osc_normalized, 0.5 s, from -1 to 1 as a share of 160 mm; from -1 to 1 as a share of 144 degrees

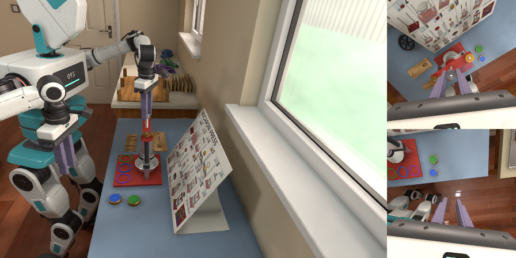R 340 -350 267, 0 0 -100, 8 -100 0, 29. L 472 9 304, -1 0 -100, -9 -100 0, 29. Base. Camera 798 -891 786, -11 86 -49, 98 18 9

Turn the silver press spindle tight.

[0.000, 0.000, 0.000, 0.000, 0.000, 0.000, 0.55, -0.001, 0.000, -0.005, -0.003, 0.000, -0.423, 0.60, 0.000, 0.000, 0.000]
